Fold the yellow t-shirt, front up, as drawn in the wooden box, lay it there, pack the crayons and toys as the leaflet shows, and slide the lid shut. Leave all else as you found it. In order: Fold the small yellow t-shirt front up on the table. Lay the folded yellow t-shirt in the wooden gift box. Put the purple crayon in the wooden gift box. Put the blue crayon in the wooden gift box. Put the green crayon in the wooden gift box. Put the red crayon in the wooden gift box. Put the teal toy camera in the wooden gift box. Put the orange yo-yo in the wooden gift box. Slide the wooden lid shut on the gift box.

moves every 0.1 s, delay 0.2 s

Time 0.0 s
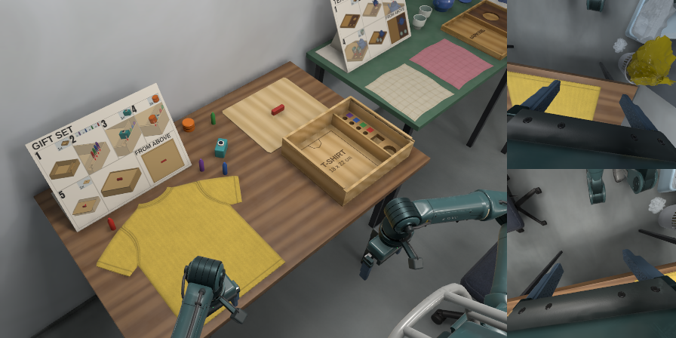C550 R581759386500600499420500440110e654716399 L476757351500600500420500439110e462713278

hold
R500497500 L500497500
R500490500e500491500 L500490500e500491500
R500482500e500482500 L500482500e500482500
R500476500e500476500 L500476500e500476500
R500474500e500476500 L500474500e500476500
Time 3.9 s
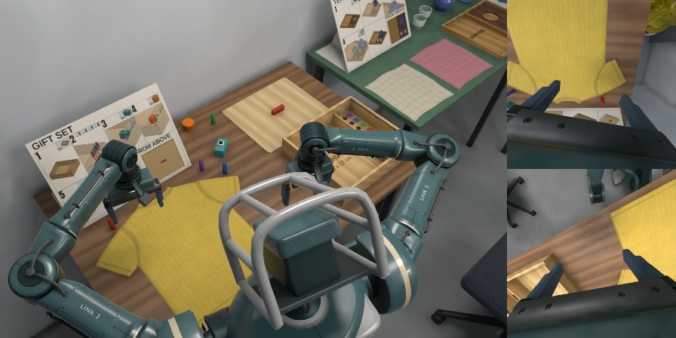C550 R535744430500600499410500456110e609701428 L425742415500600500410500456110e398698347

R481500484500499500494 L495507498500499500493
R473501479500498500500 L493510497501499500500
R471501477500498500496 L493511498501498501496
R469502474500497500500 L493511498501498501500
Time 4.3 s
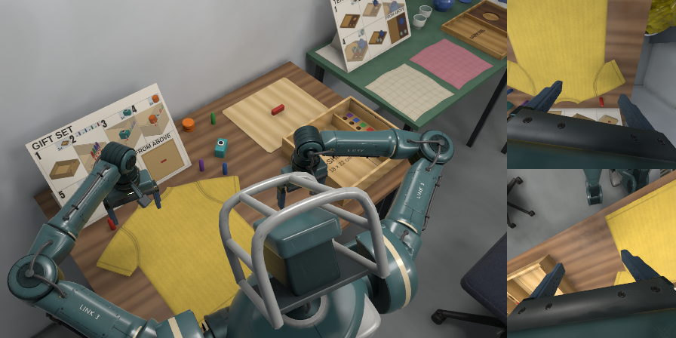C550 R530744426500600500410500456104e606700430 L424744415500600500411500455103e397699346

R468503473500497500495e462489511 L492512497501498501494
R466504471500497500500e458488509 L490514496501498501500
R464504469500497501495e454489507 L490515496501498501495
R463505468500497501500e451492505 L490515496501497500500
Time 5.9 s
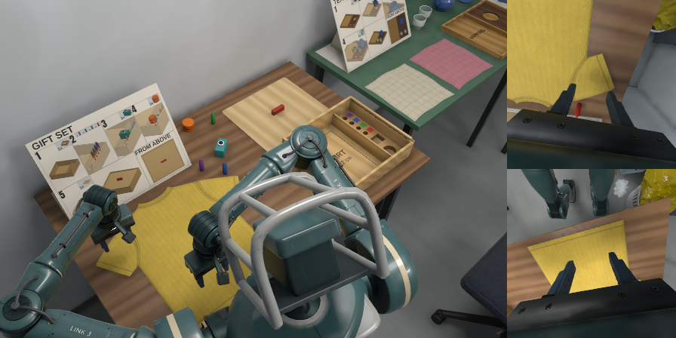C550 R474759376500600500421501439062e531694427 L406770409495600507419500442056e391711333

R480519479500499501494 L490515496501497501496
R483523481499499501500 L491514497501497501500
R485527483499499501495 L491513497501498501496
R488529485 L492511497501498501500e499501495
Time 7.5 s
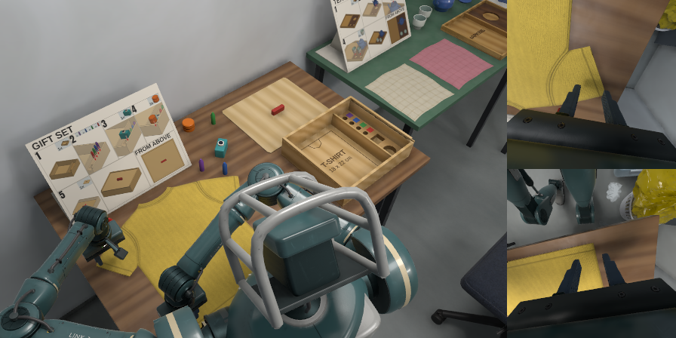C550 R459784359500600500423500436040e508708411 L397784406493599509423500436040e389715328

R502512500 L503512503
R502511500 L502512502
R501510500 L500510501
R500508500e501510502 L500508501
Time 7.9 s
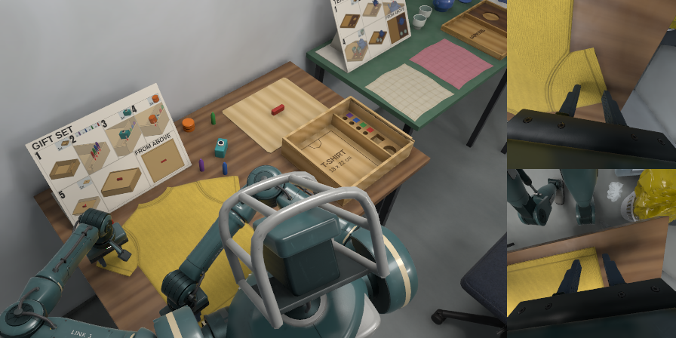C550 R459789359500600500423500436040e508710411 L398789407492599509423500436040e390717330

R500506500e501513502 L500506501
R500505501e500511502 L500504500
R500504500e501506500 L500503499
R500502500e500503500
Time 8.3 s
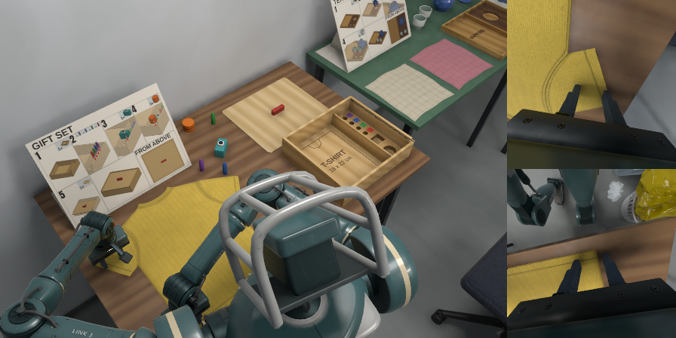C550 R460792359500600500423500436040e508714411 L398792408492599509423500436040e390718331

Re500502500 L500502500
hold
hold
hold
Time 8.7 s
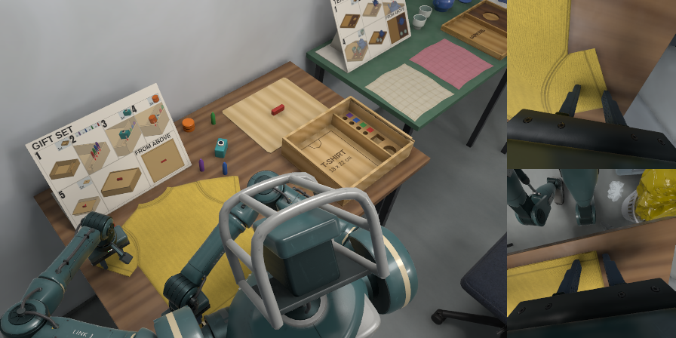C550 R460793359500600500423500436040e508716412 L398793408492599509423500436040e390719331

hold
R500502500 L500503500
R500503500 L501504500
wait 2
R501502501500500500494 L501504500500500500490
R502503502500500500488 L503503501500500500490
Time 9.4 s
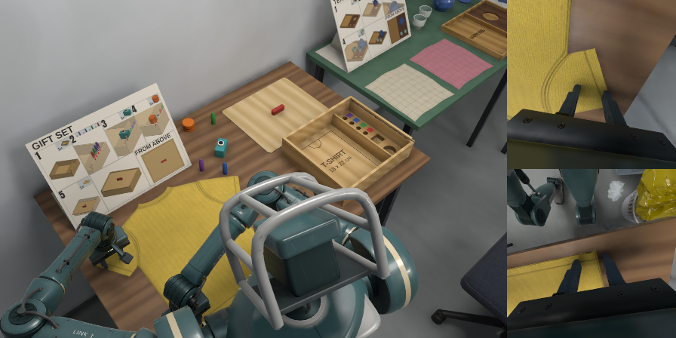C550 R460793359500600500423500436040e508716412 L398793408492599509423500436040e390719331

R503503503 L504503502500500499490
R502502502500500500490 L503503503500500499490
R502503502 L503503502
R502503502500500501490 L503503502500500500493
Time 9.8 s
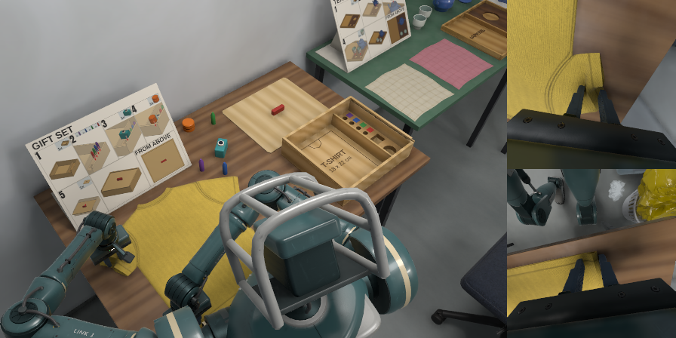C550 R461793360501600500423501436022e509716412 L399793408492599509423500436021e390719332

R503502503 L503503502
R503503503499500500496 L503503502500500500495
R503503503 L503503502
R503503503500500500495 L504503502500500500495
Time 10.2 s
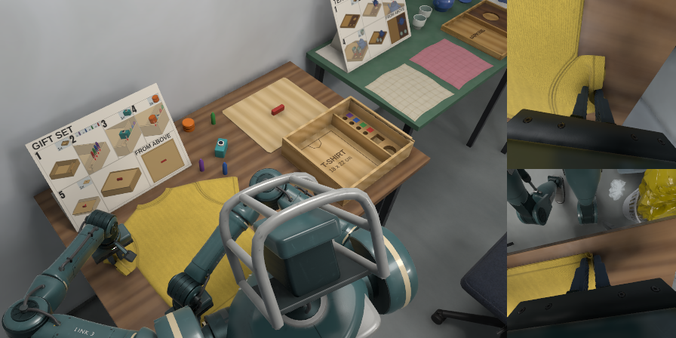C550 R462793360500600501423500436009e509716413 L400793409492599509423500436010e391719333

R503503503 L504503503
R503503503 L503503502
L502503501
hold
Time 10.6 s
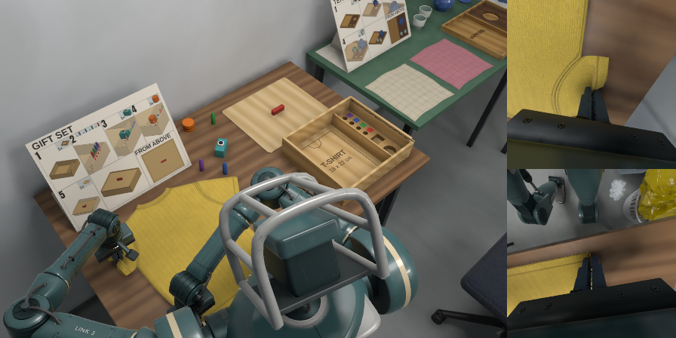C550 R463793361500600500423500436004e510716414 L402793410491599509423499436003e391719334

hold
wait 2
R501498501499500501500 L501497500499500500500
R501494501498500502500 L502490501498500501500
R500489501497500503500 L503482502498501503500e501489505
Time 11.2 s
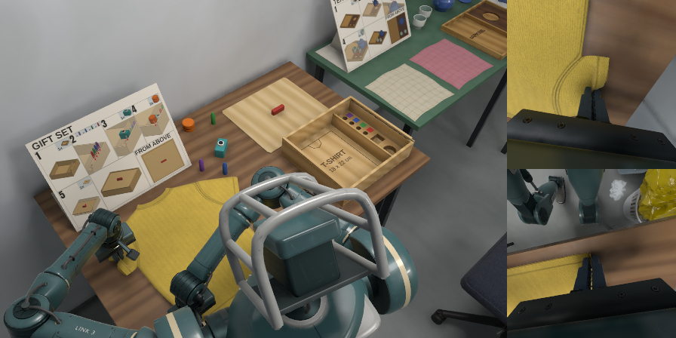C550 R463793361500600500423500436004e511715415 L402793410491599509423499436003e391719334

R501487500497500503500 L504478502497501504500e501486507
R502487501497500504500 L504478503497500504500
R502489501496500505500 L506479504496500504500
R502490503496500505500 L508477507496500505500
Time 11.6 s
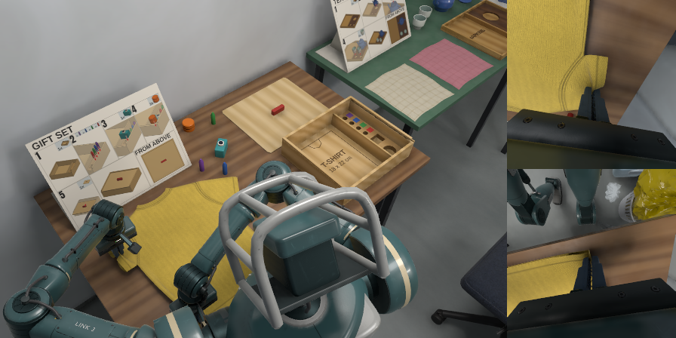C550 R463788362495600496423493436004e514713418 L403784411487599505423493436003e392715337

R504491503496500505500 L510478509496500505500
R505491504495500505500 L512480511495500505500
R506492505495500505500 L514482512495500506500
R506494506495500505500 L516484513496500506500
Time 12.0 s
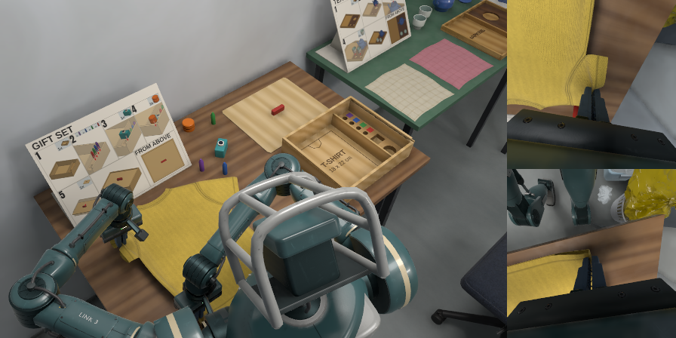C550 R465785363488599491424485437004e518712422 L407776414481598500424485437003e394712342

R506495505496500505500 L517486514496500505500
R507496505496500505500 L517489515496500505500
R507497505496500504500 L517492514496500505500e518491526
R506498506496500504500 L516495513496500504500
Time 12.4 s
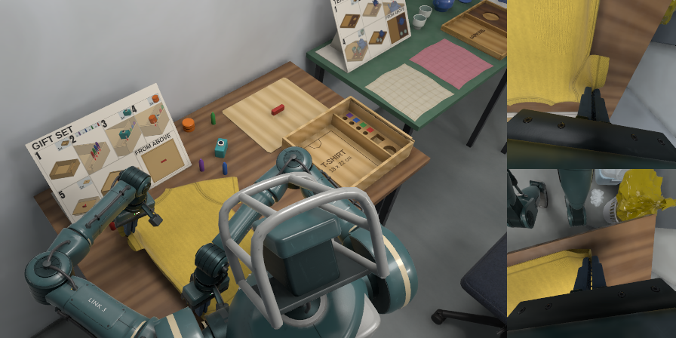C550 R467782365481597484426476438004e526713428 L414770419474596494425475438003e399708352

R506498505497500504500 L515496512497500503500
R506499504497500503500 L513498511498500503500
R504500503498500503500 L511499509498500503500
R502500502 L506500505
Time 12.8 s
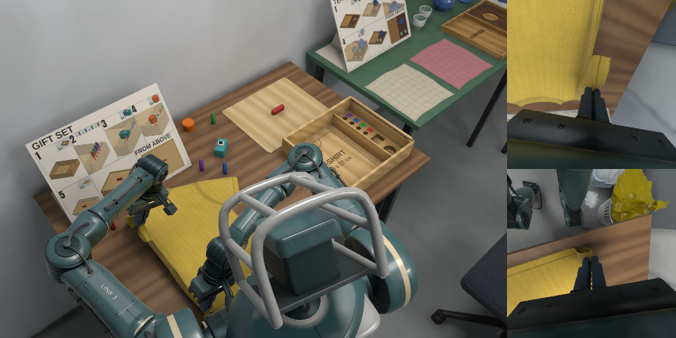C550 R470781367475595479427468440004e534714433 L421767425468594489427468439003e407706364

L502500502
L500500500
hold
hold
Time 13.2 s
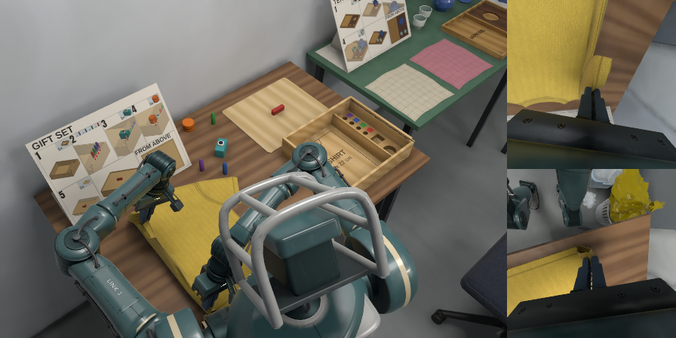C550 R471781368474594478428466440004e536714433 L422767426466593488428466440003e410706366

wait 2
R502500501499500501500 L504501504499500501500
R503500503498500502500 L509502508498500502500
R505500504497500503500 L513503510498500503500
R505500504497500503500 L514505511497500503500
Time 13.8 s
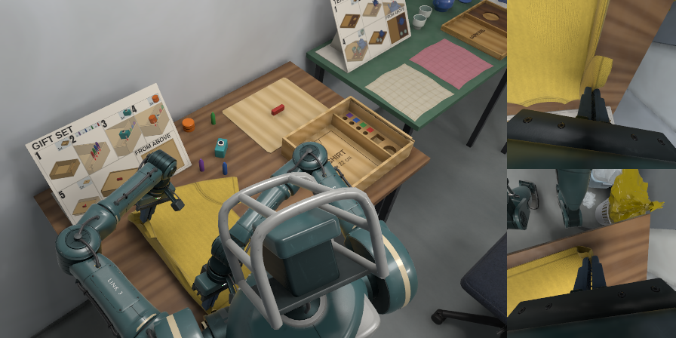C550 R471781368472593477428464440004e537715434 L424767428465593486428464440003e412706368

R506501505497500503500 L514506512497500504500
R507501506497500504500 L515508513497500504500
R508502507496500504500 L516509513497501504500
R509503508496500504500 L517512513496501504500
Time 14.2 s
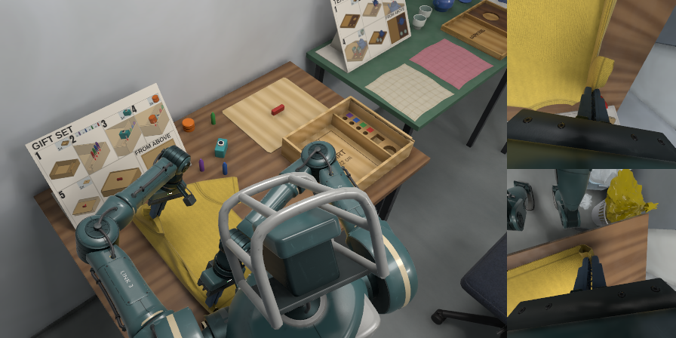C550 R473781370469591474430459442004e542716436 L429769432461591483430459441003e418708374

R510505508496500504500 L516514513496500505500
R511507508497500505500 L515516512497500505500
R510507508497500505500 L513517510497500505500
R508507507496500504500 L510517508497500504500
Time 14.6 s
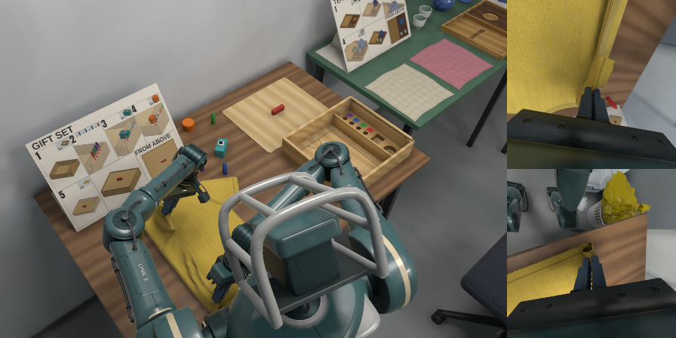C550 R477783373463588469432452444004e551719439 L436774438455587478433452444003e429712382

R507508506496500504500 L508518506496500504500
R507508505497500504500 L506517505497500504500
R506507504497500504500 L505516504497501504500
R504506504497500503500 L503515503498501503500
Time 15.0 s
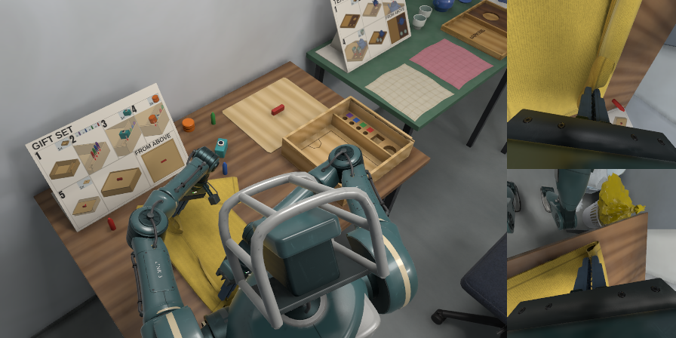C550 R481786376458583465436445447004e561723440 L440782441450583474436445447003e440718386

R503506503498500502500 L502515502498500503500
R503506502498500502500 L501512501498500502500
L501507500
L500502500500500501500
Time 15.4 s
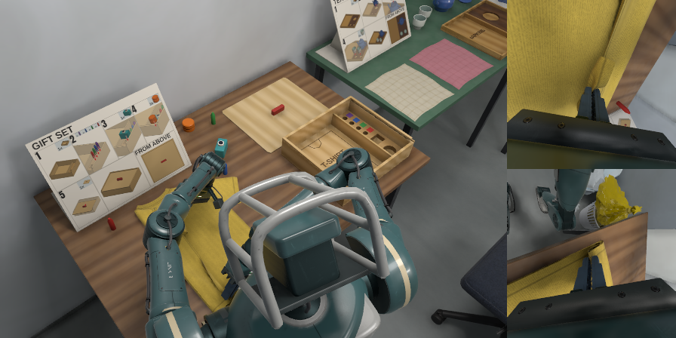C550 R482788377454580462438441449004e567727440 L441788442447580472438440449003e448724388

hold
L500500500
hold
R499500500
R497500498 L499500499
R496500496 L497500498
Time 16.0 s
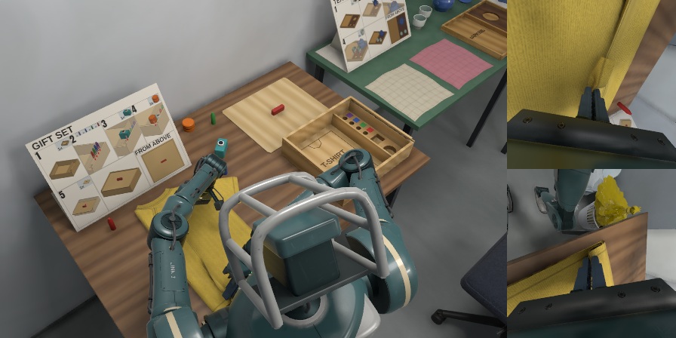C550 R483789378453580461438440449004e569727440 L441789442446579471439439449003e450726389

R495500495 L496500497
R494500496500500500510 L496499497500500500511
R495499497 L496498497
R496498497500500500516 L496498497500500500518e495495501
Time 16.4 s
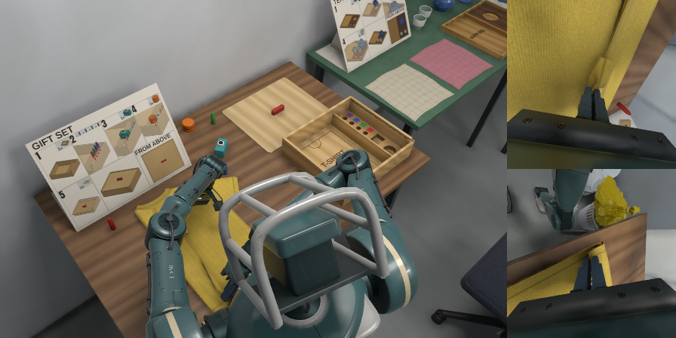C550 R481789376454580462438440449004e566728440 L440789441446579471439439449003e448725388

R497497497 L497497497
R497496497 L497496497
R499496499 L499496499
R501495501 L501496501
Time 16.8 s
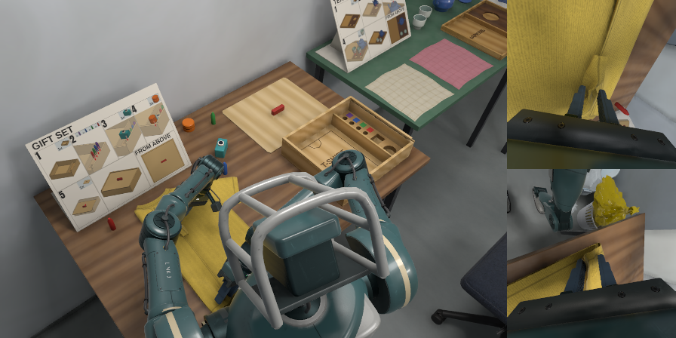C550 R479788375454580462438440449024e564728440 L439788440446579471439439449024e446723388

R505492504 L505493503
R507488505 L508488504500500500503
R507485506 L510485505
R506483506501500500506 L508483504500500499503
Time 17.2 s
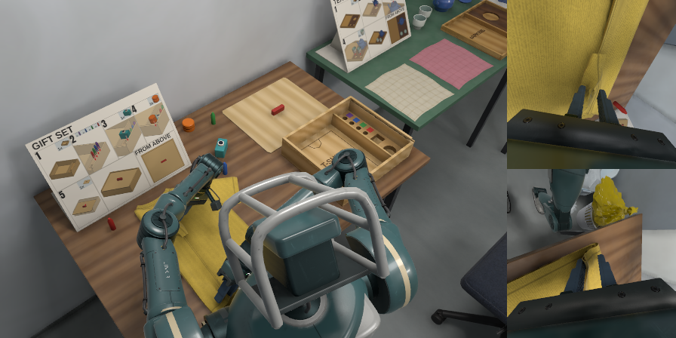C550 R480786375454580461438440449024e565727440 L439786440446579471439439449024e446722388

R503480503503500496500 L504481502503500496500
R499478499507500492508e478470501 L499478499507500492505
R494476495510500488500 L491475494510500488500
R490474492511500487505 L485473489511500486505e446473476
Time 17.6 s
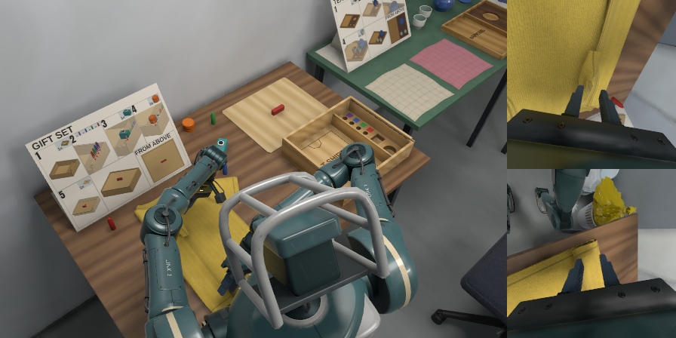C550 R482779378455581463437442448030e567721440 L443779442448581473437442448030e446718388

R489476491511500486500 L481476484511499486500
R490482491511500486500 L478482481511499486500
R491488493511500486500 L478488481511500486500
R493493494511500487500 L480492484511500487500
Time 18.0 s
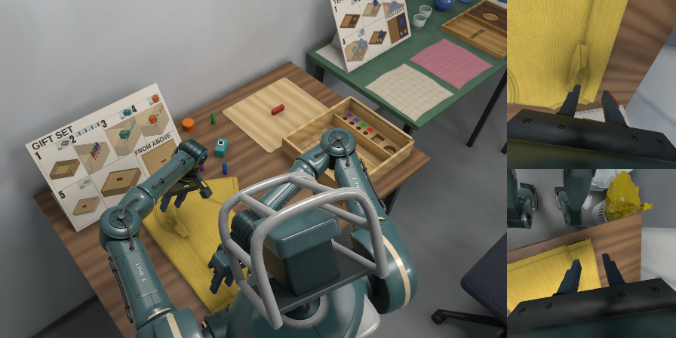C550 R479769375471593476429462441040e550706438 L437769438463592486429462441040e425708379

R496496496507500492500 L489496490507500492500
R499499499
hold
hold
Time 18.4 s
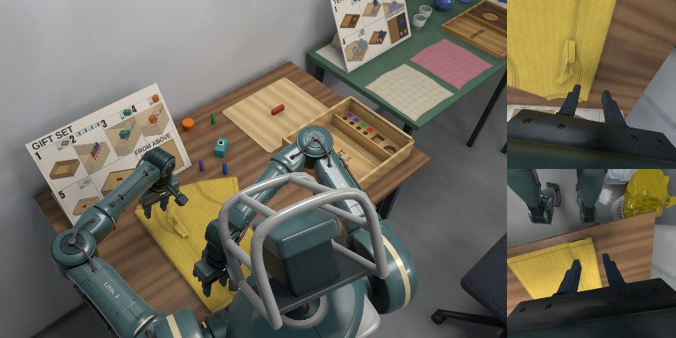C550 R476765372488599490424484437040e535697431 L429765431480598500424484437040e408707364

R496505502501500499500 L494506504501500500500
R492510505502500498500 L488511508503500500500
R489514507502500498500 L484515510505500500500
R489515507502500498500 L483516511506500500500
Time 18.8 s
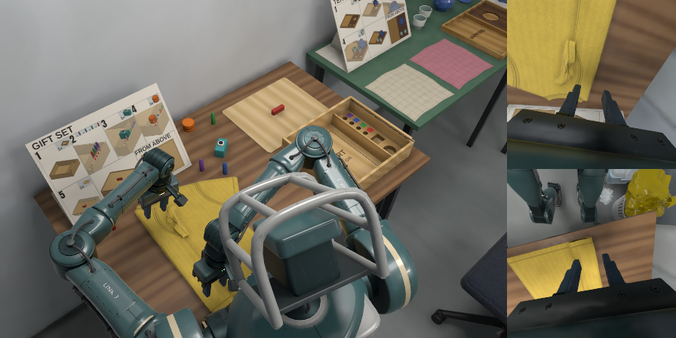C550 R476766373488599490424485437040e534698430 L429766432480598500424484437040e408708364

R489516507502500497500 L483518512507501500500
R488517507503500496500 L483518513508501500500e495508495
R489519507503500496500 L484519512508500500500e495507494
R491520506504500496500 L486519510509500501500
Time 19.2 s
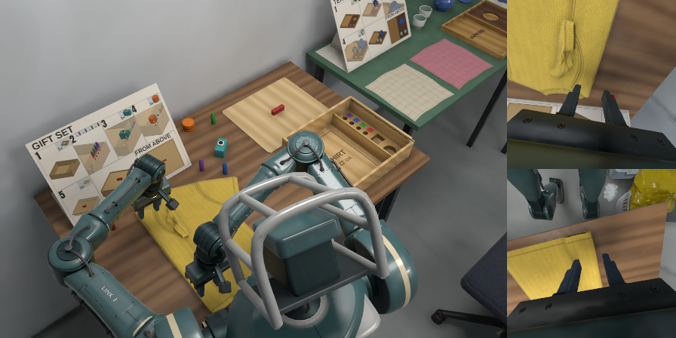C550 R471772376492599493423490436040e530701429 L422772436480598508424490436040e406712363

R494521505504500496500 L490520508509501501500
R496520504504500497500 L494518506509501500500
R498521502502500498500 L497519504
R499521501 L499519501502500500500
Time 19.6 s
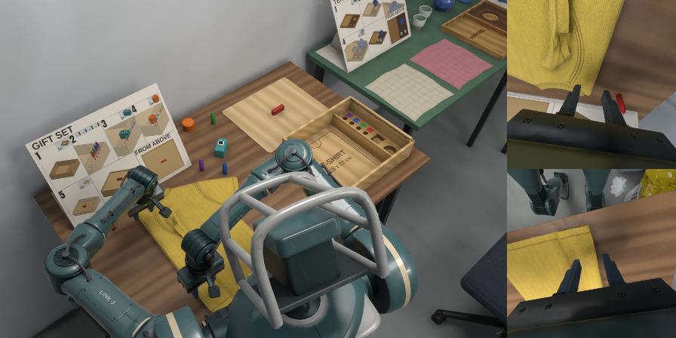C550 R467780378498600498423498436040e524704425 L416780441479596520423497436040e404715360

R500519500 L500517500
R500516500 L500514500
R500512500 L500510500
R500509500 L500508500
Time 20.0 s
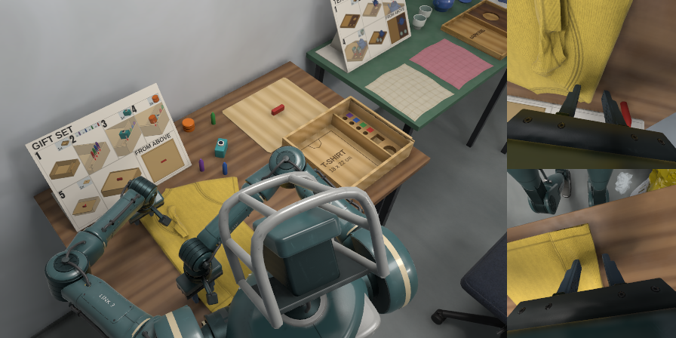C550 R467790379500600500423500436040e521709424 L415789442479595525423500436040e403720359

R500506500 L500505500
R500504500 L500504500
R500503500 L500503500
L500503500
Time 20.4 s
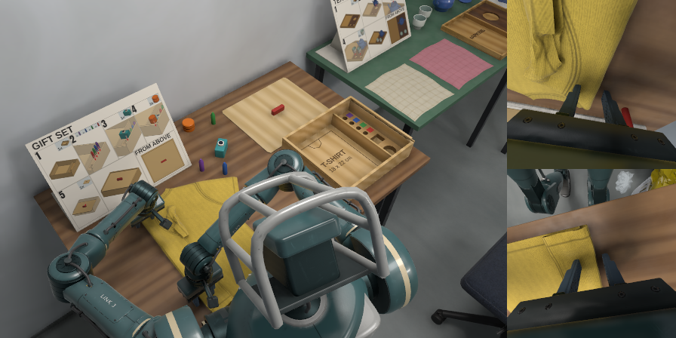C550 R467793379500600500423500436040e521711424 L415792442479595525423500436040e403722359

hold
hold
hold
hold
L500503500
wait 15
R501502501 L501503500
R502502501500500500494 L502503501500500500495
R502502502 L503503502
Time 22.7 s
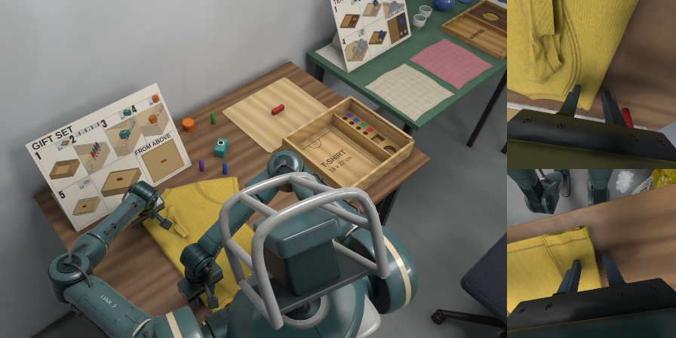C550 R467793379500600500423500436040e520711424 L415792442479595525423500436039e403722359

R503502503500500500490 L503503502500500500489
R503502503 L503503502
R503502502499500500490 L502503501499500500490
R503502503499500500490 L503503502499500500490
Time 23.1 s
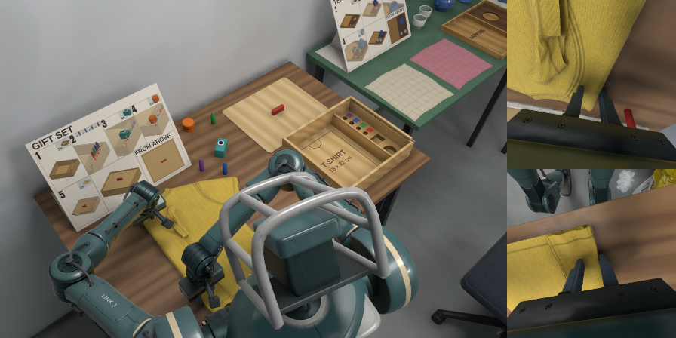C550 R468793379500600501423501436028e521711424 L417792443479594526423501436028e404722360

R503502502499500500494 L502503502499500500495
R503502503500500500500 L503503502
R503502503500500500495 L503503501499500500495
R504502503 L503503502
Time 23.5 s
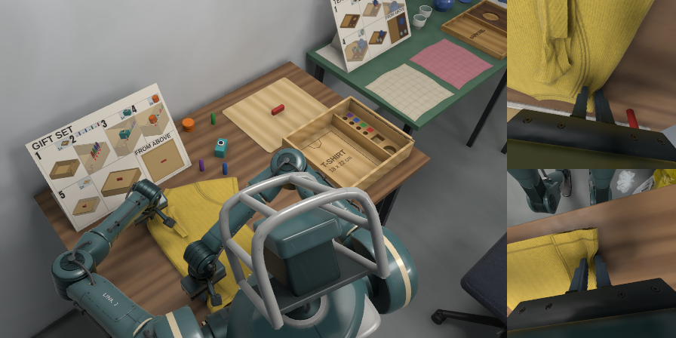C550 R469793380500600500423500436014e522711425 L418792444479595525423501436014e405722361

R503502502 L503504502
hold
R502502502
R502502501500500500495 L501503500500500500495
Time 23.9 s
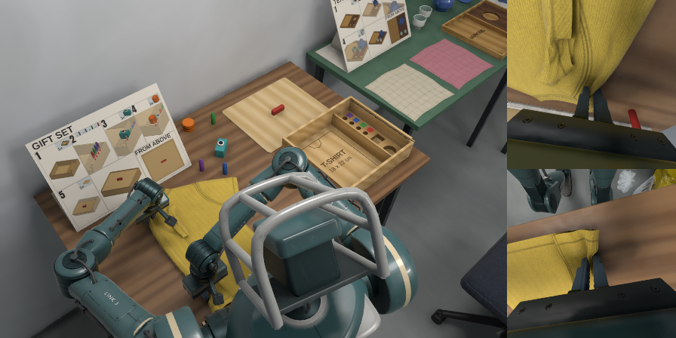C550 R470793381500600500423500436008e523710426 L419792444479595525423500436009e406722362

R501502501 L501503500500500500495
hold
hold
hold
L500504499499500500490
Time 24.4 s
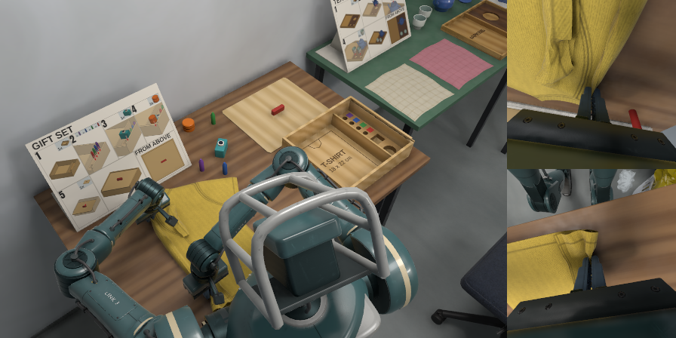C550 R470793381500600500423500436004e524710426 L419792445479594525423500436004e406722362

hold
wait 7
R502498500 L501499498e499495499
R502493498e501492500 L501494497
R502487497 L501488496
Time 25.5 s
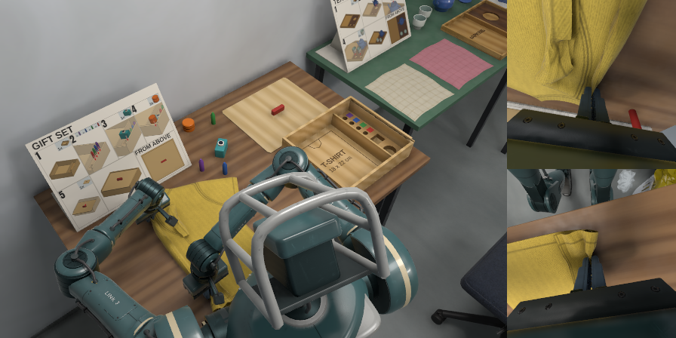C550 R470793381500600500423500436004e524710426 L419792444479594525423500436004e406722362

R502484496 L501484496
R502483496 L501483495
R501482494 L499482494
R500480492 L498480492
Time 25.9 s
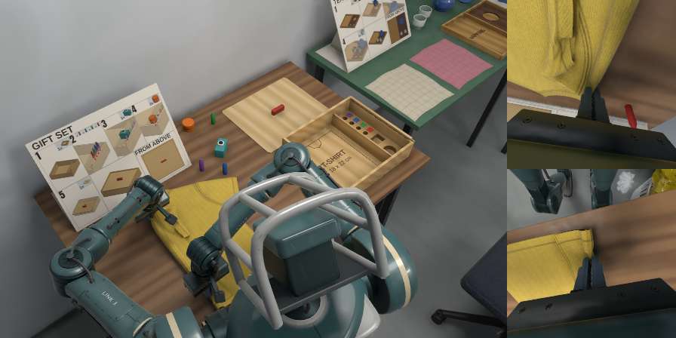C550 R471787380500600500423500436004e524706426 L419786442479595525423500436004e404718361

R498479490 L498480491
R497479490 L497479490
R495479489 L495478490
R493479489 L492478490e493486488
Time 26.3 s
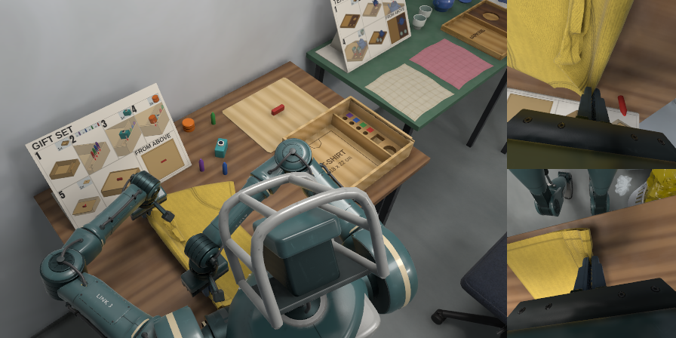C550 R471778376500600500423500436004e524701425 L419777439479595525423500436004e401715357

R491478490499500500500 L491479491
R489479491499500501500 L490480491499500501500
R489480491499500501500 L489480491
R488481490499500501500 L487481490499500502500
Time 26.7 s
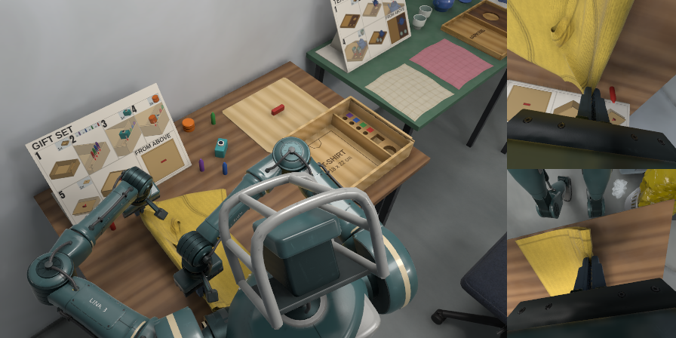C550 R467769372499600500423499436004e521698422 L415768435479595524423499436004e399710352

R488483490499500501500 L487483490
R488484490499500502500 L488484491499500502500
R489486490499500502500 L489486491498500502500
R489487491498500502500 L489487492498500502500
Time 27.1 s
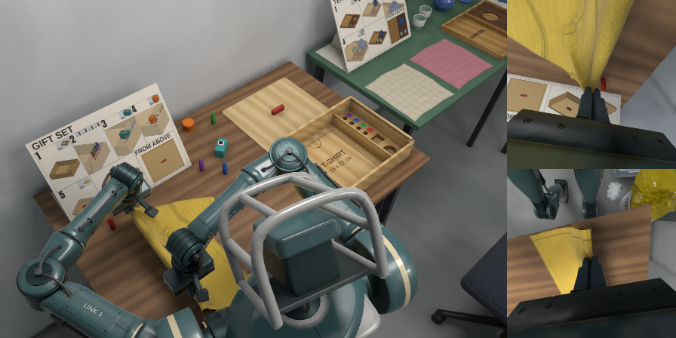C550 R463763369498600498423498436004e519696419 L411762431477595524423498436004e397707349

R490489491498500502500 L489489492498500502500
R491491492498500502500 L490491492498500502500
R492493494498500502500 L492492493499500502500
R495495496
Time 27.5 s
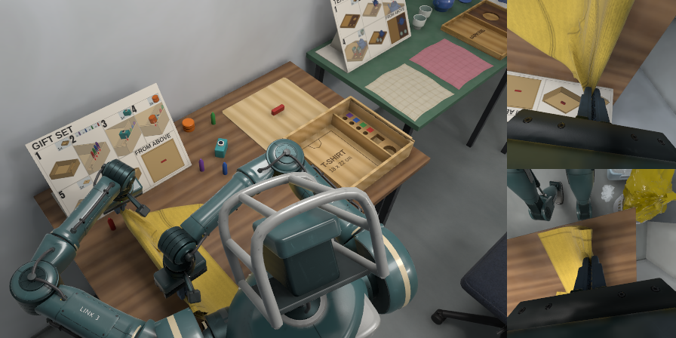C550 R458757365495600496423494436004e517694417 L406757428475594521423494436004e396705346

hold
hold
hold
hold
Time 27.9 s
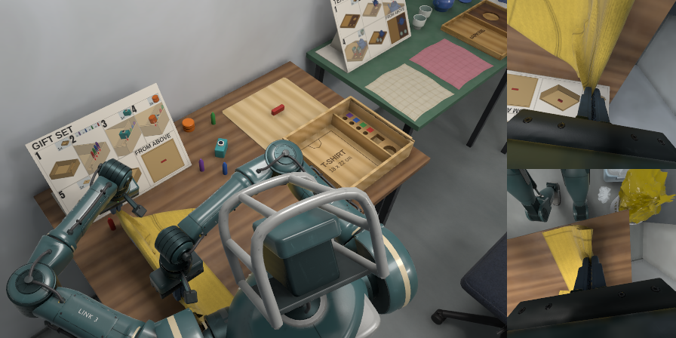C550 R457756363494600495423492436004e516694416 L405755426474594521423492436004e395704344

L500500500
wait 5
L500499500
R499496500 L499496500
R499491499 L499491500
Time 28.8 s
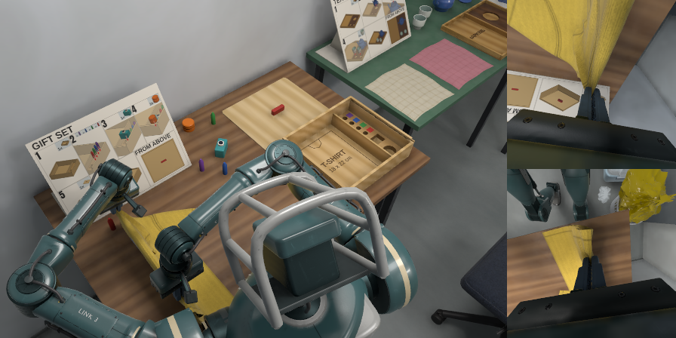C550 R457756364494600495423492436004e516694416 L405755426474594520423492436004e395704344

R499487499 L499488499
R499486499 L499486499
R499487499 L498486499
R499490499 L499489499e501492499
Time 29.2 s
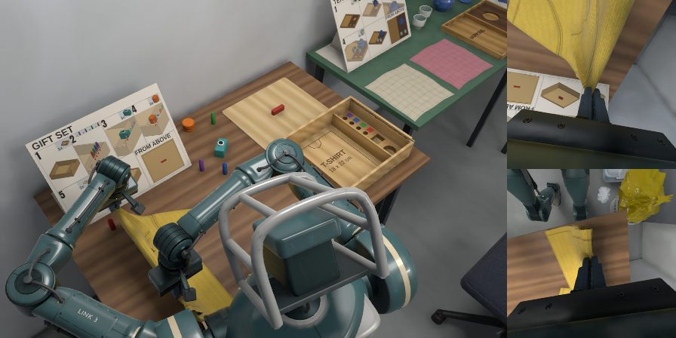C550 R456752363494600495423492436004e516693415 L404751426474594520423493436004e395703344

R500494499 L499494499
hold
hold
hold
